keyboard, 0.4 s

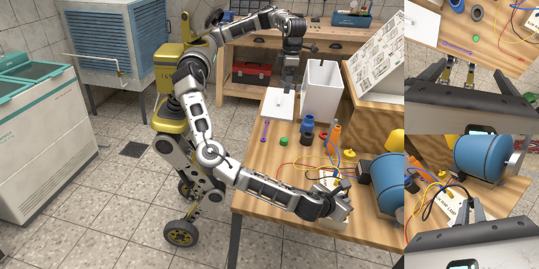R 431 638 535, 77 42 47, 52 0 -85, 12. L 322 441 946, 0 100 0, -16 0 -99, 110. Base. Camera 727, -1 59 81, 100 1 0

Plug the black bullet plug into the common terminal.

R> a5 f7 w9 i1 l1 x12
